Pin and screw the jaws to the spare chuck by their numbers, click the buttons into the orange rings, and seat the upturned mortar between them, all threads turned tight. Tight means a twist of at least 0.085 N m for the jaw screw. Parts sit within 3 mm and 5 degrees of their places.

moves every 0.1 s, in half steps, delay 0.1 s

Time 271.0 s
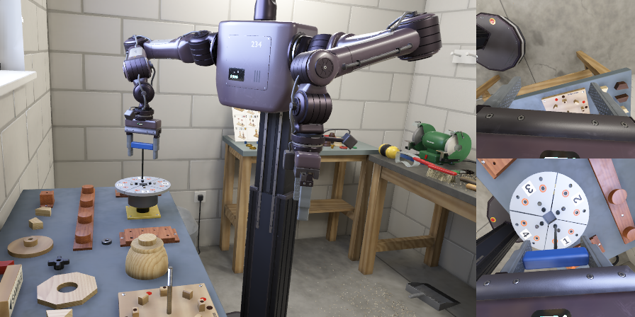C514 R424587586500600501400500510079e404499653 L538575454500600499494500400110e599481488

R501500501500394500500
R501500501500396500500
R500498503500398500500
R500500503500416500500
R501502501500442500500e496498496
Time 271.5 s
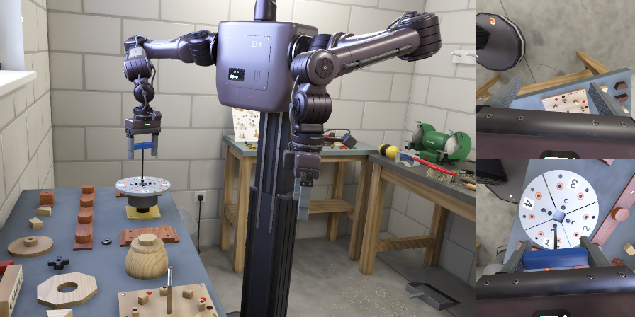C514 R424587586499600500437500423079e404499653 L537575454500600500494500400110e599481488

R501504501500468500500
R501506501
R502508504
R500506503
hold
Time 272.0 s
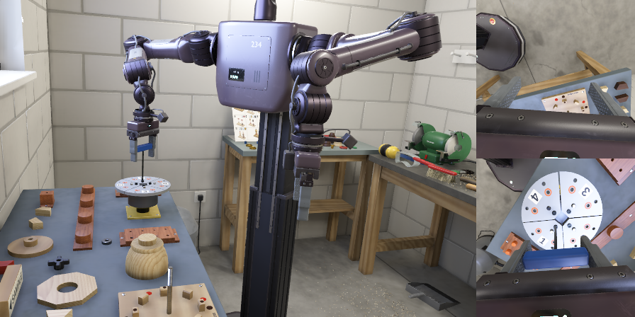C514 R424589586499600500454500411079e404499653 L537575454500600500494500400110e599481488

hold
R500500503500522500500
R500500503500550500500
R500500503500576500500
R500500503500596500500
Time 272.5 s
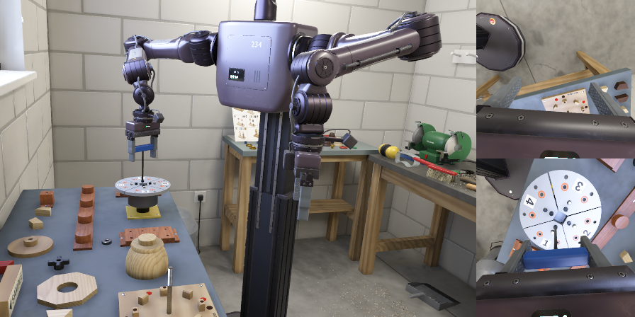C514 R424589586500600500426500433079e404499653 L538575454500600500494500400110e599481488

R500500503500606500500
R501500501501608501500
R501500501501608501500
R500500503500608500500
R500500503499606501500
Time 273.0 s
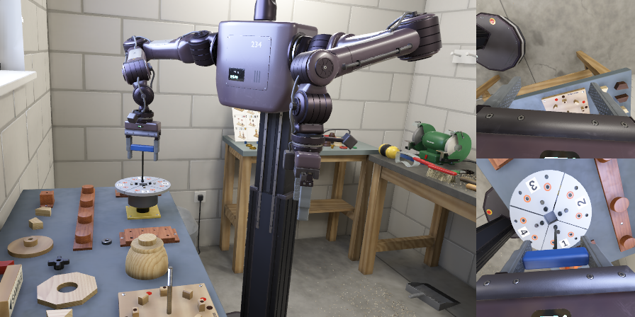C514 R424589586500600501402500518079e404500652 L537575454500600500494500400110e599481488

R502500504499608501500
R500500503500608500500
R501500501500608500500
R501500501501608501500e493498493
R501500501500606500500
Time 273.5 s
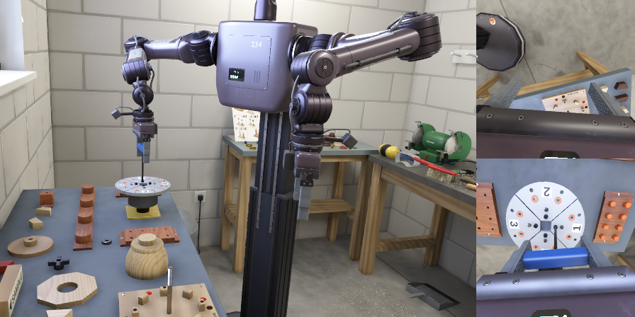C514 R424589586500600500475500597079e404499653 L537575454500600499494500400110e599481488

R500500503500606500500
R500500503500608500500
R500500503500608500500
R501500501500608500500
R500500503500608500500
